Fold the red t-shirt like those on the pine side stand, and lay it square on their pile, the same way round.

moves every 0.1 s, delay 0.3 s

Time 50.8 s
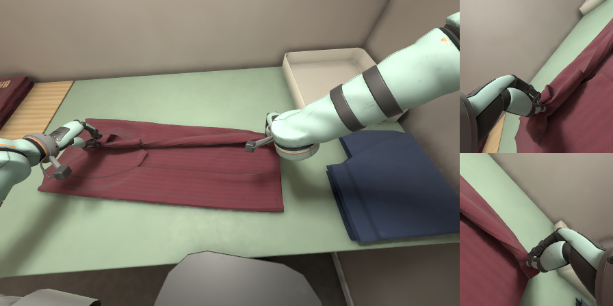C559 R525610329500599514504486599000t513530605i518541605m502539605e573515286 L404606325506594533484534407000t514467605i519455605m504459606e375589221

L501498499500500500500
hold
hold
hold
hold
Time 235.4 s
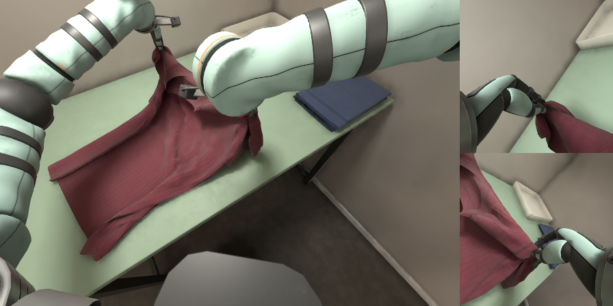C559 R509579323504600508542491590000t513550600i518558605m505529600e569519288 L444579396494598520526521406000t513469605i518458605m503458606e410556305

hold
hold
hold
hold
hold
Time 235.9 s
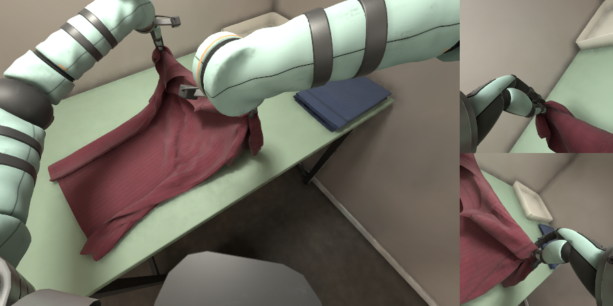C559 R509579323504600508542491590000t513550600i518558605m505529600e569519288 L444579396494598520526521406000t513469605i518458605m503458606e410556305

hold
hold
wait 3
R504501501 L503501500
R507504503 L506504503501501500500
R508506505 L508506505502502501500
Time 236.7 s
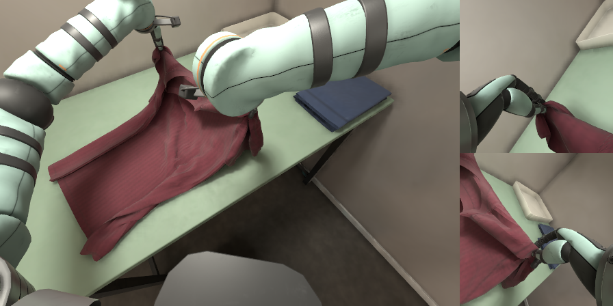C559 R509579323504600508542491590000t513550600i518558605m505529600e569519288 L444579396494598520526521406000t513469605i518458605m503458606e410556305

R509507506 L508506505
R510508506 L508507505502501500500
R510509506 L509508506503502500500
R511510506500501500500 L510510506503502501500
R512511507 L510511506502502501500
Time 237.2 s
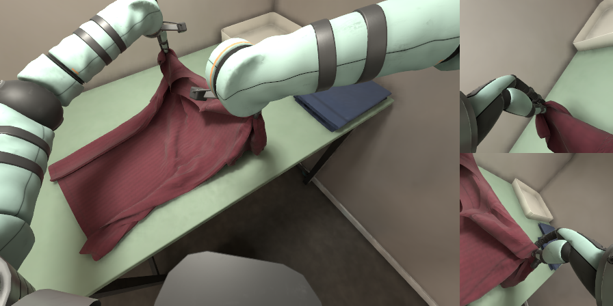C559 R512583326503600508542492590000t513550600i518558605m505529600e572522288 L447583399494597522524523406000t513469605i518458605m503458606e412557306

R512512508 L510511506502501501500
R512512508501500500500 L511512507503501500500
R512512508 L511513507503502500500
R512513508 L510513506502502501500
R512514508 L511513506502502501500
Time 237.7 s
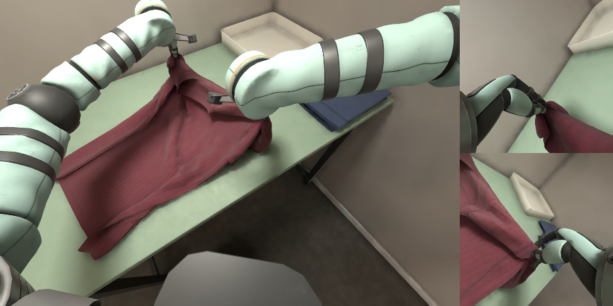C559 R518590331504600507543492590000t513550600i518558605m505529600e577528289 L452590403494596526521527406000t513469605i518458605m503459606e417561307

R512514507 L511513506502502500500
R511514507 L510513505502501500500
R510514507 L509513505503501501500
R510513506 L508513504
R510513505 L508513503502500500500
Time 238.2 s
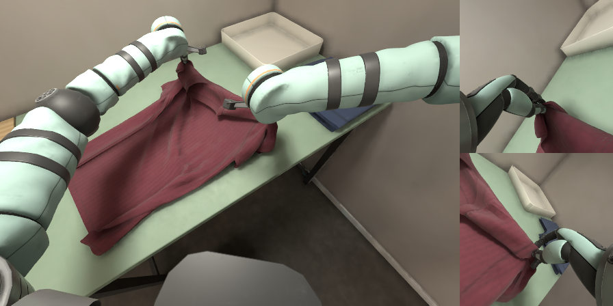C559 R524598336504600508543491590000t513550600i518558605m505529600e581535289 L458599408494595530518531406000t513469605i518458605m503459606e424564308

R509513505 L508513502502500500500
R508513504 L507512502
R507511503 L507511501502500500500
R506510503 L507509500
R506509502 L504508499
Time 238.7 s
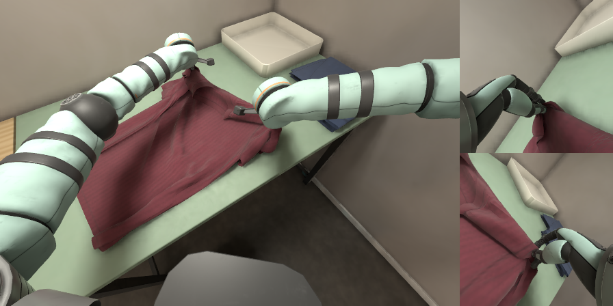C559 R529607340504600508543491590000t513550600i518558605m505529600e584542289 L462607411494594533517534407000t512469605i518458605m503459606e431568309

R505508501 L504507499501500500500
L502503498
hold
L500498498
hold
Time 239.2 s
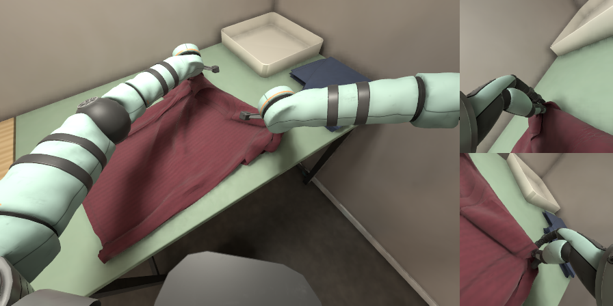C559 R532613342504600508543491590000t513550600i518558605m505529600e586546289 L465613412494593535517536408000t512469605i518458605m503459606e437570309

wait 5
Rt503518488 Lm501512493
Rt502508494i499486495m499506502 Lt503473488i498514493m501505496
Rt500486503i499496499m498522507 Lt501495497i500496500m500490500
Rt500472504i499504500m497530506 Lt500514499i500481500m500478501
Rt500467504i499506501m499525504 Lt501518499i499481500m500482500
Rt499472502i500507501m501516500 Lt501519500i499481499m500486499
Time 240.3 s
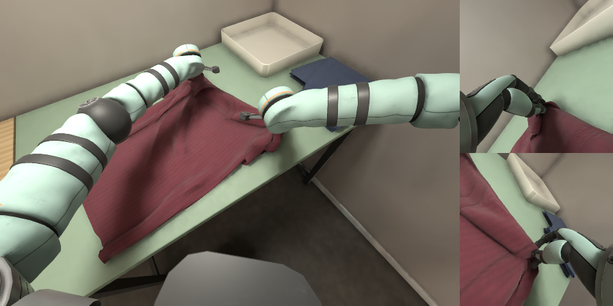C559 R532613342504600508543491590000t513549600i518558605m505530600e586546289 L465613412494593535517536408000t512469605i518458605m504458606e437570309

Rt500487500i500503500m501508499 L500498497t500508500i500492500m500495499
R500499499t500496500
Rm500502500
Lt500499500
hold
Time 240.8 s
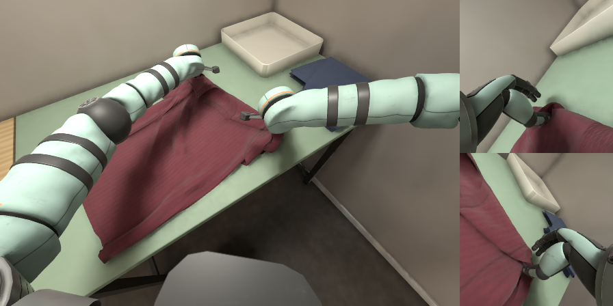C559 R532613342504600508543491590034t513515604i518563605m503561605e586546289 L465613412494593535517536408036t513485604i518436605m504437605e437570309

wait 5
R500491499 L499490497
R500483499 L499483497499501500500
R500479498 L500479498499502500500
R500479498501500499500 L500478498499502500500
R500481499 L500480498499503500500e497489502
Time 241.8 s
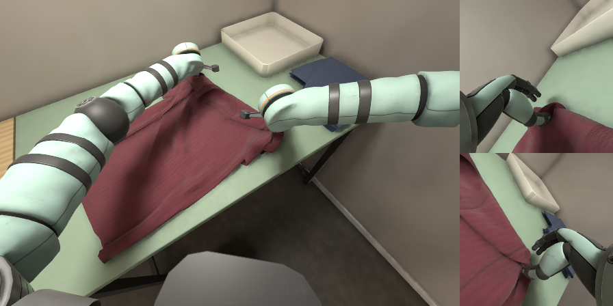C559 R532611342504600508543491590035t513515604i518563605m503563605e586546289 L465611412494593535517536408036t513484604i518436606m504436605e436570309

R500484499 L500483498500504500500e496490502
R497488499501500500500 L499487496499505500500
R493490499 L498490494499505500500
R488492500501500499500 L498492490499506500500
R484492501502500499500 L496492486499508500500
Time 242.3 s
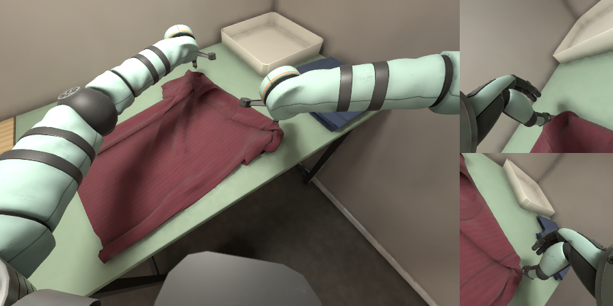C559 R532601342505599509543490590035t513515604i518563605m503563605e587540288 L465601412496594534511534407036t513484604i518436606m504436605e432565310

R479493502502500499500 L495493483499509500500
R476494502502500499500 L495494481499509500500
R474495502 L495495480499509500500
R472496502502500500500 L495495479499510499500
R472497502502500500500 L495496478499510499500
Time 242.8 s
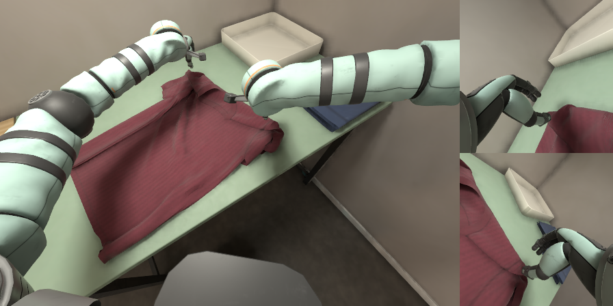C559 R523598343506599512542487590035t513515604i518563605m503563605e580538290 L463598405500595532498532405036t513484604i518436606m504436605e421564308

R473497502502500499500 L495497479499509500500
R476497502 L495498481499508500500
R480498501501500500500 L496498484499507500500
R489498500 L499498490
hold
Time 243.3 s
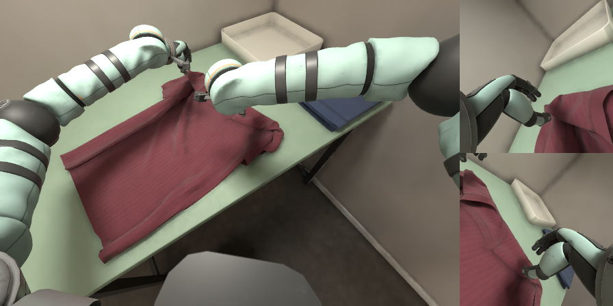C559 R508597345508599515542483589035t513515604i518563605m503563605e565538293 L460596395506595531481531407036t513484604i518436606m504436605e407564302

L501498498
R501499499
R500499499501500500500t500503500i500498500m500498500 Lt500497500i500504500m500503500
R499501500502501499500t500509500i500492500m500492500 L502500497501501500500t500492500i500509500m500509500
R497503500503502499500t500504500i500496500m500497500 L504502495502502500500t500497500i500503500m500502500
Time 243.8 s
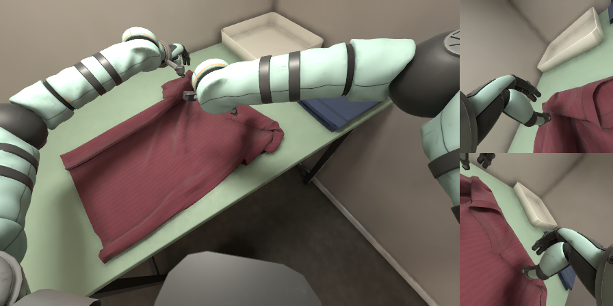C559 R504597346508599515542483589035t513515604i518563605m503563605e559539294 L460597391507595530477531408036t513484604i518436606m504436605e403564299

R496504501504503499500t500509498i500495499m500498499 L505504494503503499500t501487498i499508498m500505499
R496505502505503498500t500501500i500499500m500498500 L506504493503503499500t500497500i500505500m500504500
R496507502505504498500t500503500i500496500m500496500 L506505493503502499500t500497500m500505500
R496507502505504498500 L507506493503503499500i500501500m500502500e499505498
R496508502504503497500t500503500i500496500m500496500 L507506494503503499500t501489497i499507497m500504498
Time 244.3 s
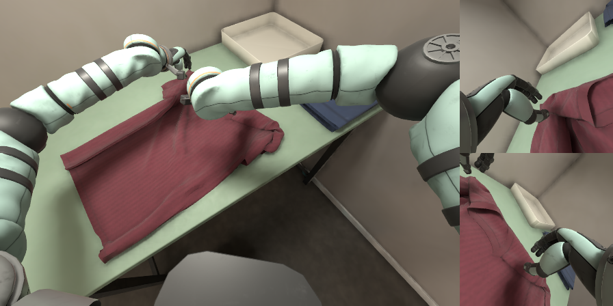C559 R502599347510597520545478586022t513523604i518557605m503559605e556540294 L461598390509594533474534410019t513475604i518445605m504442605e402565298

R496508502504503498500t500505499i500497499m500498500 L506507494503502499500t499500500i500501500m500502500
R497508502504503498500t501517494i500490496m501495498 L506508495502502499500t500497500i500502500m500502500
R498509502503502498500t500499500i500501500m501500500 L506508496502502500500t501490497i500507498m500504499
R498510502502501499500t500506498i500496499m500497499 L505508497t500499500i500501500m500501500
R498511502t499492503i500505502m500501501 L504508499t499504501i500496501m500499500
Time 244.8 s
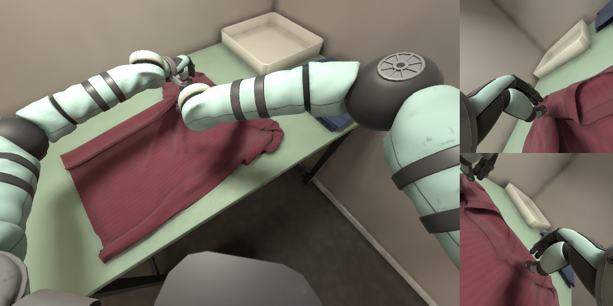C559 R500604349516595527550469581013t513527604i518552604m503553605e548544294 L464603387513592537470539413010t513471603i517450605m504448605e400569297

R500512502501500500500t500501500i500501500m499500500 L504511500m500498501
R502513503t501510497i500495498m500497499 L504512500
R503513504t500499501i500501501m500501501 L504511500
R504511504t500504499i500498500m500499500 L505510501
R506507504t499491503i500504502m500502501 L506506502
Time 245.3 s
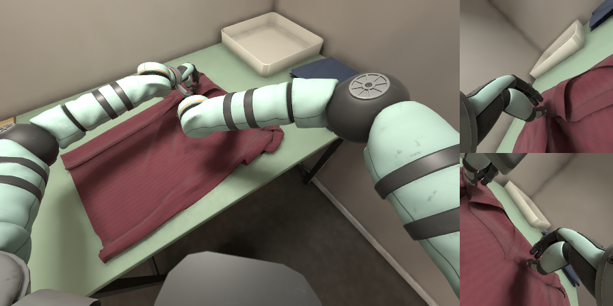C559 R499611351519594529550466579008t513531603i518551604m503552604e544550293 L467609387513592538469540414011t513472604i517448605m504448605e402573296

R507503505 L507503503
R509500507 L509501506
R511499508 L511500508
R512499508 L512499509
R512498508 L511499509
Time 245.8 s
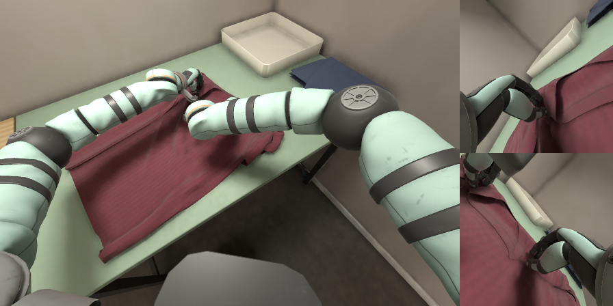C559 R501616355518594529550466579010t513529604i518551605m503552605e544554293 L469614389513592538469540414012t512473604i517448605m504448605e406576297

R511498507 L510499507
R511498506 L510499506
R510498506 L509498506
R509498506 L509499506
R509498506 L508499506
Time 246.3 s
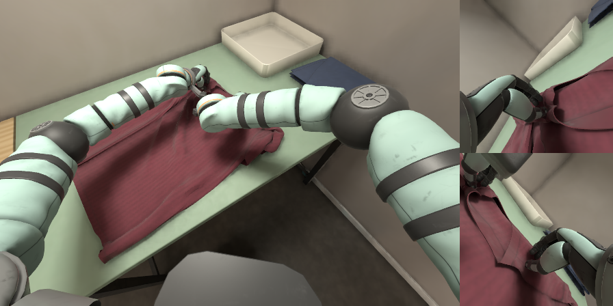C559 R507616360518594529550466579012t512527605i518552605m503552605e548554293 L475615394513592538469540414013t512473604i517448605m504448605e413577301

R509498506 L508498505
R508498505 L507498504
R507498504 L506499504
R506498503 L505498503
R506498503 L506498502
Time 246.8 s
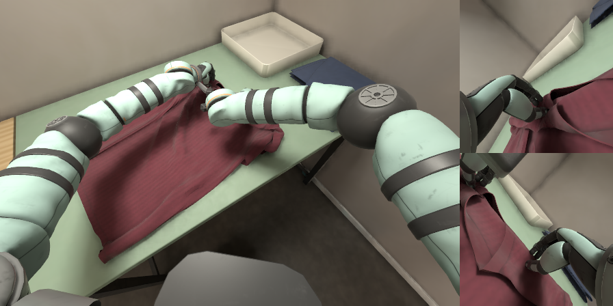C559 R512616364518594529550466579012t512527605i518552605m503552605e550555294 L479615398513592538469540414013t512473604i517448605m504448605e420576303

hold
hold
hold
R500495498
R499492497e497495500
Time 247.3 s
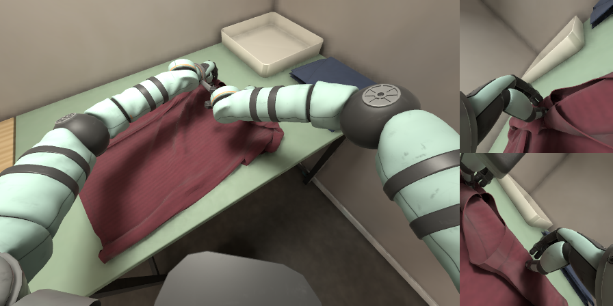C559 R514616366518594529550466579012t512527605i518552605m503552605e551555294 L482615400513592538469540414013t512473604i517448605m504448605e423576305

R498490496
R497489496
R497490496
R497491495500501500500
R496493495
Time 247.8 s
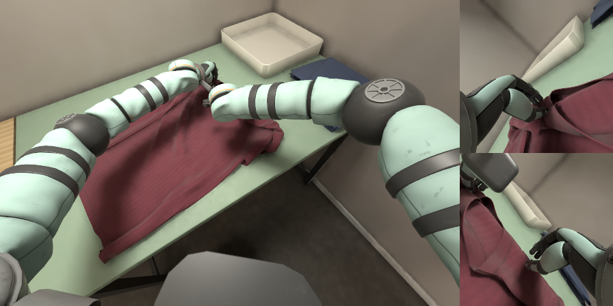C559 R513614365518594529550465579012t512527605i518552605m503552605e551553294 L482616400513591538469540414013t512473604i517448605m504448605e423576305

R494495494
R493497493
R491498492
R489498492
R489498491
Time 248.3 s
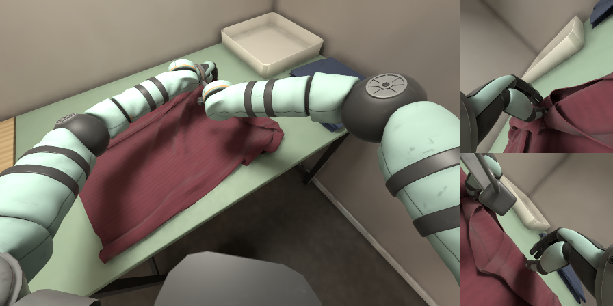C559 R510610363519594529551465579012t512527605i518552605m503552605e550551294 L482616400513591538469540414013t512473604i517448605m504448605e423576305

R489498491
R489498491
R490498492
R491500493
R493505494
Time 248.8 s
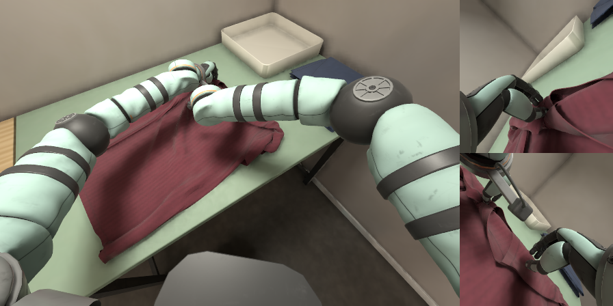C559 R504610359519594529551465579012t512527605i518552605m503552605e546551293 L482616400513591538469540414013t512473604i517448605m504448605e424576305

R495509495
R497511496
R500510499
R505507503
R510503506
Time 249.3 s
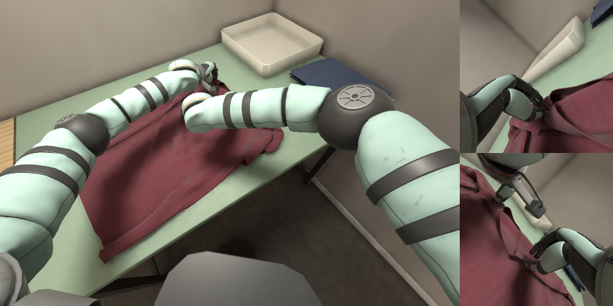C559 R499614357519594529551465579012t512527605i518552605m503552605e542553292 L482616400513591538469540414013t512473604i517448605m504448605e424576305

R512500506
R512499506
R512498507e504498501
R511498506
R510498506
